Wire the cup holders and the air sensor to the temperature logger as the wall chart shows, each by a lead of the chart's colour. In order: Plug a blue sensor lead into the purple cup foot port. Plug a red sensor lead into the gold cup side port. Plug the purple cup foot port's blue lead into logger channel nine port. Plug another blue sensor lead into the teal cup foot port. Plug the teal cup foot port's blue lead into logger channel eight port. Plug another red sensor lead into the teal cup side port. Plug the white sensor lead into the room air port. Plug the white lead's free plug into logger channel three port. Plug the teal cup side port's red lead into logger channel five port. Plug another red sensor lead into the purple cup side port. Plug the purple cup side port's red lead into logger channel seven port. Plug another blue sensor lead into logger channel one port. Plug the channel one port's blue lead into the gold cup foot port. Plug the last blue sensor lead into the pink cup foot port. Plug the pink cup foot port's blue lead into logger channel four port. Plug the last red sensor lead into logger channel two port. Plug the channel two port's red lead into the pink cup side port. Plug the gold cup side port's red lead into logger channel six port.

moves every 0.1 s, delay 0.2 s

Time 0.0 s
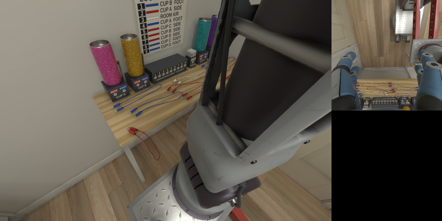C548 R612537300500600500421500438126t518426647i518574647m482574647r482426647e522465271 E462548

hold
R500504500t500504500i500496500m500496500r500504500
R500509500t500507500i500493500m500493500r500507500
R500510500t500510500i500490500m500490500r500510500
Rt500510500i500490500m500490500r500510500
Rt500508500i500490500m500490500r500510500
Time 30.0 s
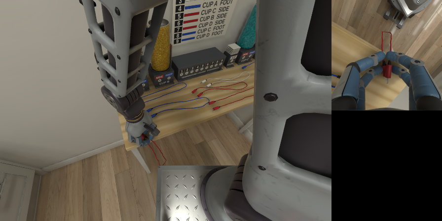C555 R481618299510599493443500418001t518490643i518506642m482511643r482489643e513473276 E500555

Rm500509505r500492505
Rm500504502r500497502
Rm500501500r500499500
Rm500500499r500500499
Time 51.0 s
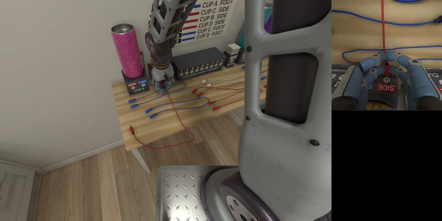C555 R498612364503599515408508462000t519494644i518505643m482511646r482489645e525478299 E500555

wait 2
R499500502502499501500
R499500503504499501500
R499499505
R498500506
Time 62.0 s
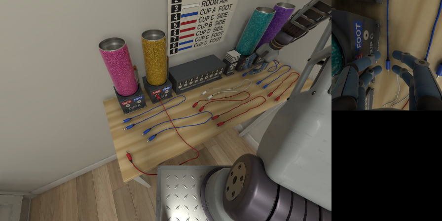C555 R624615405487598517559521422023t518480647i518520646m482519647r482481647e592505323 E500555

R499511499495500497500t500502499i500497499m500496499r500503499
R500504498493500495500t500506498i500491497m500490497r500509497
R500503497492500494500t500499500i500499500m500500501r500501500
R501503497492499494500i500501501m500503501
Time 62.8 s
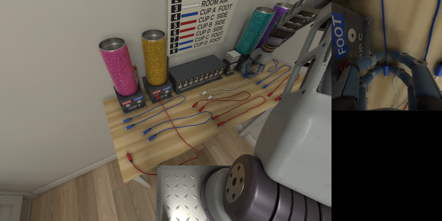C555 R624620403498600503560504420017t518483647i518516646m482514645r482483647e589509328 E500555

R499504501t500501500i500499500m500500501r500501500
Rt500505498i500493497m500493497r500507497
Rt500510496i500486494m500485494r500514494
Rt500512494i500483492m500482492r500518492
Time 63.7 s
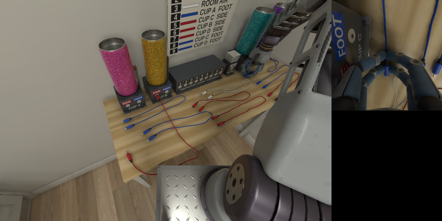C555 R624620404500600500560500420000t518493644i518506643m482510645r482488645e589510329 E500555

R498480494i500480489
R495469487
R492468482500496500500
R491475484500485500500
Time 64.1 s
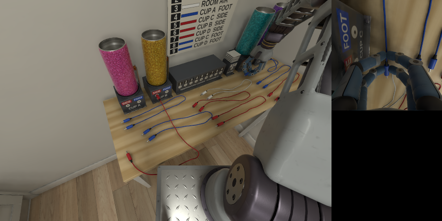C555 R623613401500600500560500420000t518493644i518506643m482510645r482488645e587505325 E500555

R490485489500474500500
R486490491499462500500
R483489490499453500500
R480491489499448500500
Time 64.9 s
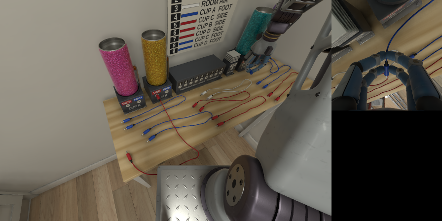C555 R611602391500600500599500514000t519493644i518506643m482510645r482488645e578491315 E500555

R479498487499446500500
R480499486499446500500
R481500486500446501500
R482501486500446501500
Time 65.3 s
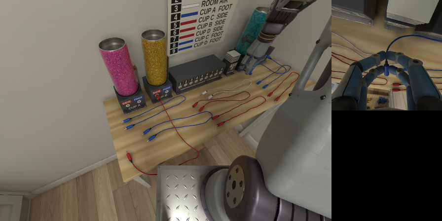C555 R602601385500600500562500578000t519493644i518505643m482510645r482488645e574486311 E500555

R483502487500447500500
R485502488500447500500
R486504489499446500500
R488504490500446500500
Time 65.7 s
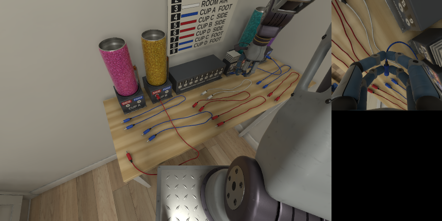C555 R595602380500600500493500600000t519493644i518505643m482510645r482488645e571482307 E500555

R489506491500446500500
R491506493500446500500r500527486
R491507496500446500500
R492507499500446500500
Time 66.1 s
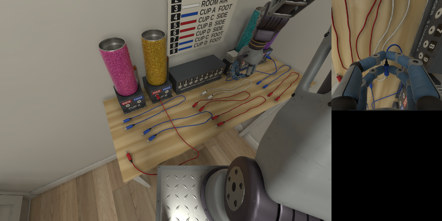C555 R591604376500600500426500567000t519493644i518505643m482510645r482488645e569481306 E500555

R493508502500446499500
R494509505500447499500
R495510507500451500500
R496509508499460500500
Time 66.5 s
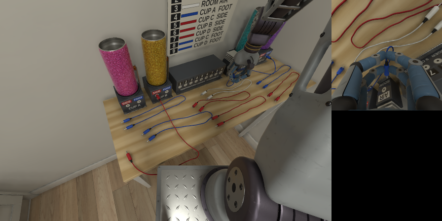C555 R588607376500600500400500499000t519493644i518505643m482510645r482488645e568482308 E500555

R496508508500471500500
R494508510500484500500
R494509510500494500500
R495506507
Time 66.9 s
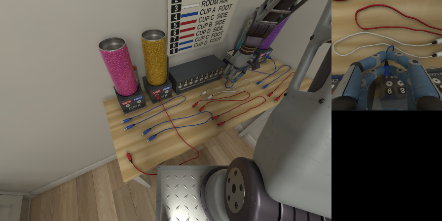C555 R586610380500600500410500457000t519493644i518505643m482510645r482488645e567485312 E500555

hold
R500500500501500500500
hold
hold
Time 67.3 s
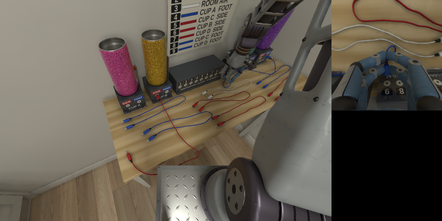C555 R585612382500600500410500456000t519493644i518505643m482510645r482488645e567486313 E500555

R500498502
R499496504501499501500
R497497506
R497499506
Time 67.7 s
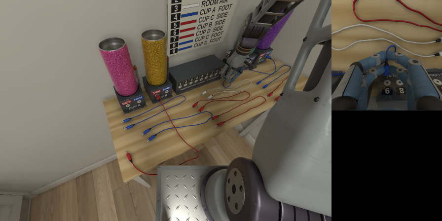C555 R585611382500600501410500456000t519493644i518505643m482510645r482488645e567486313 E500555

R497500506
R497500506
R497500505
R498500504
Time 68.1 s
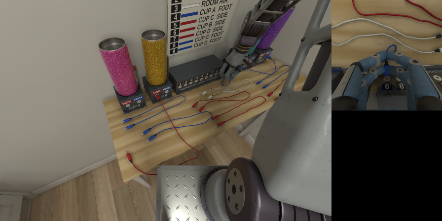C555 R583611385499600501411500455000t519493644i518505643m482510645r482488645e566486314 E500555

R499499503
hold
hold
R498500504t499518490i500477486m500470482r500531483
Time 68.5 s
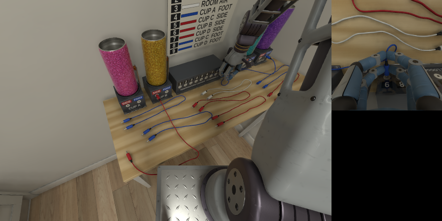C555 R583611386499600501411500455000t519493644i518505643m482510645r482488645e566487315 E500555

R497500506t499520489i500474484m500467480r500533481
R496500508i500474483r500534480
R496500508i500473483
R496500509t500520488m500466479
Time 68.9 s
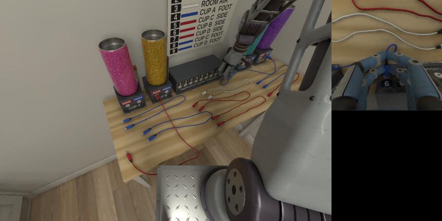C555 R582611387499600500411499455000t519494644i518505643m482510645r482489645e566487316 E500555

R496500510
R497500508
R497500506
R500500502i500473482
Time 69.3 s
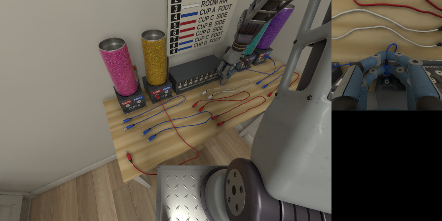C555 R582611388499600500411499455000t519494644i518505644m482510645r482489645e566488317 E500555

R501500498
R501500498
hold
R500500499r500535479
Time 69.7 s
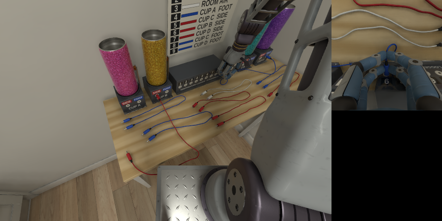C555 R582611388499600501411500455000t519494644i518505644m482509645r482488646e566487316 E500555

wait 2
R500500500t499517490i500476485m500470482r500532482
Rt499507496i500489494m500484492r500518492
Rt499494501i500505501m500501499r500501499
R501499500t499489502i500512503m500507501r500495501
R502493497500503500500t500489502i500513503m500507501r500495501
R504487495500509500500t500495502i500507503r500497501
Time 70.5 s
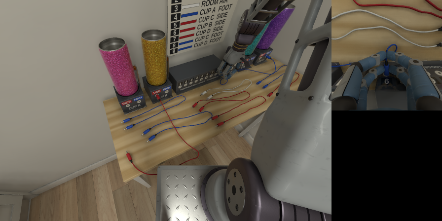C555 R582611388499600501411500455004t518489645i518509644m482513646r482486646e566487316 E500555

R506485494500520500500t500496501i500505501m500505501r500496501
R506488495499532500500t500498500m500503500r500497500
R508490495499544501500
R510492497500551501500
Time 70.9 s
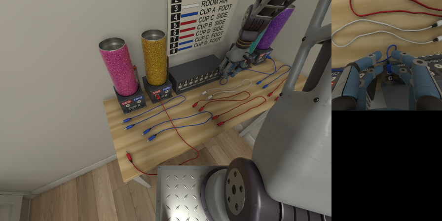C555 R584606385499600501402500480021t518481647i518518647m482519647r482482647e566485312 E500555

R513494498500555501500
R514495500499555501500
R516496501499555501500
R518497503500556500500
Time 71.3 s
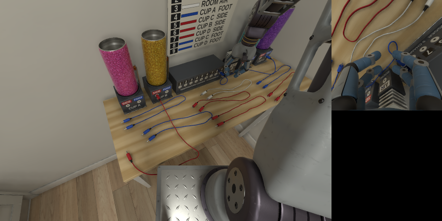C555 R589603385499600501414499551022t518481647i518519647m482519646r482481647e568484311 E500555

R520498504500556500500
R522498505500556501500
R524499506500555501500
R526499506500555501500
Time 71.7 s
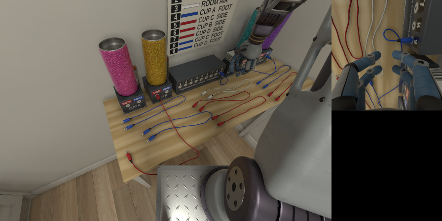C555 R597602386499600501474499597022t518481647i518519647m482519646r482481647e572486312 E500555

R527500506500555500500
R529500505500556500500
R530501504500556500500
R531501503500556501500
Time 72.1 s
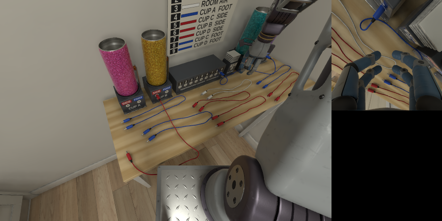C555 R608602389499600501549499587022t518481647i518519647m482519646r482481647e577489314 E500555

R531501502500555500500
R532503501500555500500
R531503500500556500500
R530503498500556500500
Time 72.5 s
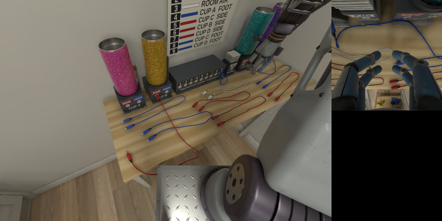C555 R620602390500600501596500528022t518481647i518519647m482519646r482481647e583493315 E500555

R529504497500555500500
R526505495500554500500
R521507495500548500500
R515506496500539500500
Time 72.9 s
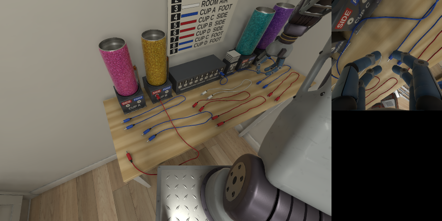C555 R632604389500600500588500452022t518481647i518519647m482519646r482481647e590497316 E500555

R511509497500526500500
R506510498500514500500
R503507499500506499500
hold
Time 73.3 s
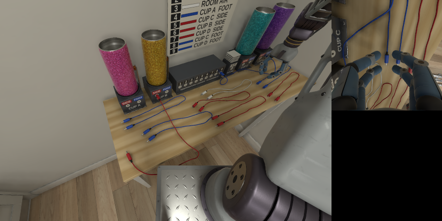C555 R637608387500600500562500422022t518481647i518519647m482519646r482481647e593499317 E500555

R500500500500500500500
hold
hold
R500509501500501500500i500499500r500501500
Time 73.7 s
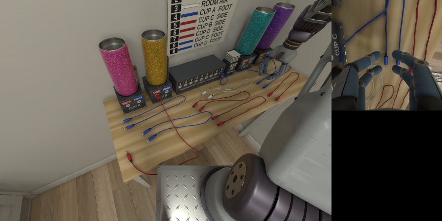C555 R637608387500600500561500421022t518481647i518519647m482519646r482481647e593499317 E500555

R501519502500503500500t500504499i500493498m500494499r500507498
R501526502t500501500i500498500m500499500r500502500
R501524501500502500500t500502499i500496499m500497499r500503499
R500520500t500508497i500489496m500489496r500511496
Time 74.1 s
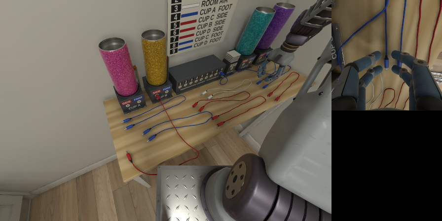C555 R637614388500600500559500419016t518483646i518515646m482517646r482485646e594502319 E500555

R500515500t500502500i500498500m500498500r500502500
R500507500t500502501i500499501m500498501r500502501
R500504500t500500502m500504502r500496502
Rt500502499i500494498m500495498r500505498
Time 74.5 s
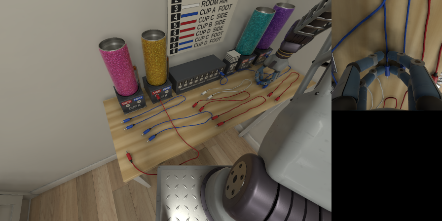C555 R637620388500600500558500418008t518487645i518511645m482514645r482488645e595505321 E500555

Rt500510495i500484492m500484493r500516493
Rt500516492i500475486m500474487r500525487
Rt500515493i500478488m500474487r500526487
Ri500480489m500475488
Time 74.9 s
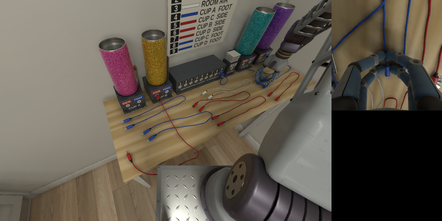C555 R637620388500600500558500418000t518492643i518505643m482512644r482489644e595505321 E500555

R500498500m500475488
R500490500500499500500
R499483502500492500500i500480489r500526487
R499480504500482501500m500474487
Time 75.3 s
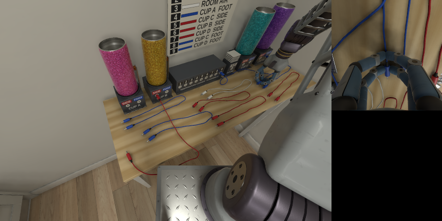C555 R637619388500600500558500419000t518493644i518504643m482511645r482489645e595504320 E500555

R497481507499470501500t500514493r500526486
R496481509499459501500i500480488
R494481510500451502500r500527486
R495483509500447503500
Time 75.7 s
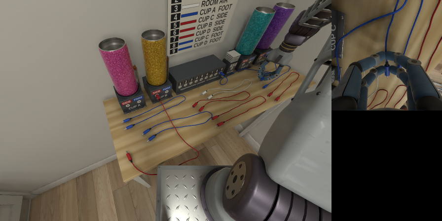C555 R636611390499600499584500446000t518492644i518503643m482511645r482490645e594502320 E500555

R494485508500446503500
R494488508501445502500m500473486
R494489507502445503500i500479488r500527485
R495491505502446503500
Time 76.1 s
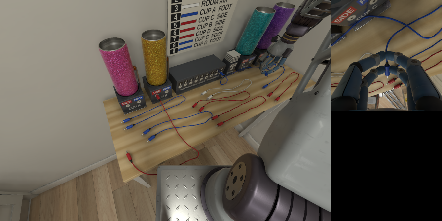C555 R634605394496600498598504518000t519493644i518503643m482512645r482490646e592502321 E500555

R495493504501446503500
R496494504502446503500
R498496503502446504500
R500497502503446504500
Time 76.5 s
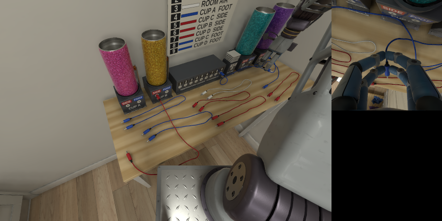C555 R632601396494600497559506581000t519492644i518503644m482511645r482490646e592503321 E500555

R500499502503446504500
R501500502504446504500
R503501502504447504500t500515492
R505503502504447504500
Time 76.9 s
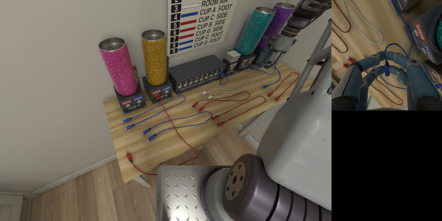C555 R632601397491599496487503599000t518492644i518503643m482511645r482490646e593505322 E500555

R506504504505447504500
R507506504505447505500
R508507506505447505500
R508510507505447505500
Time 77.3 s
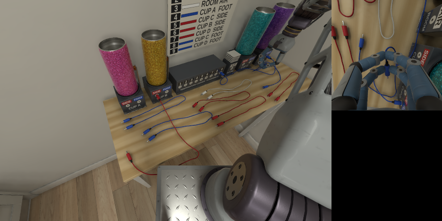C555 R634602398488599495424494565000t519493644i518503644m482511645r482490646e595509324 E500555

R507510509506447505500
R507512511507448505500
R506513512506453504500
R504512511505461503500
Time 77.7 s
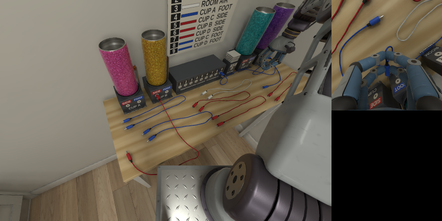C555 R637606401485599493401485496000t519493644i518503644m482511645r482490646e599517328 E500555

R501510511504473502500i500479487
R498510511502486502500
R497509509501495501500
R498505505
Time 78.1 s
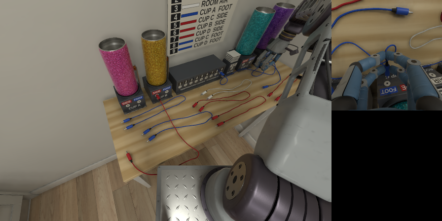C555 R637611406485598492412483457000t519493644i518503644m482511645r482490646e600525332 E500555

hold
hold
hold
hold
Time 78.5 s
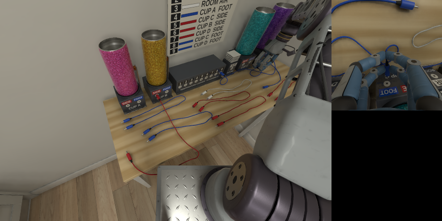C555 R637612407484598492412483456000t519493644i518503643m482511645r482490646e600526333 E500555

R500498503500501500500
R499497506
R498498508
R497500507
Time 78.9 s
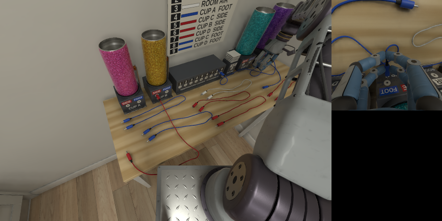C555 R637611408484599493412483456000t519493644i518503643m482511645r482490646e600527333 E500555

R497501507
R497500506
R497500505
R497499504
